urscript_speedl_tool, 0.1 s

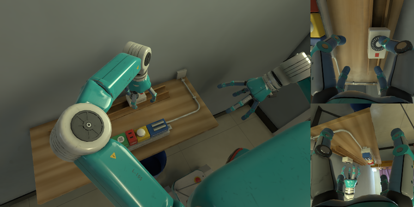R 295 564 359, -61 79 -6, -49 -43 -76, 126, tips 0 -73 123, 72 0 123, 0 72 123, -72 0 123. L -45 604 404, 0 100 -1, -95 0 33, 83, tips 0 48 123, 48 0 123, 0 -48 123, -48 0 123. Base. Camera 1551, 2 85 52, 100 -2 0

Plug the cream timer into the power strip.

speedl(in_tool([0.000, 0.000, 0.000, 0.00, 0.00, 0.00]), a=5) # right
rq_move(0) # right
set_thumb([0.000, 0.000, 0.000]) # right
set_index([0.000, 0.000, 0.000]) # right
set_middle([0.000, 0.000, 0.000]) # right
set_ring([0.000, 0.000, 0.000]) # right
speedl(in_tool([-0.046, 0.050, 0.006, 0.00, 0.00, 0.00]), a=5) # left
rq_move(87) # left
set_thumb([0.000, 0.000, 0.000]) # left
set_index([0.000, 0.000, 0.000]) # left
set_middle([0.000, 0.000, 0.000]) # left
set_ring([0.000, 0.000, 0.000]) # left
set_base([0.000, 0.000, 0.00])
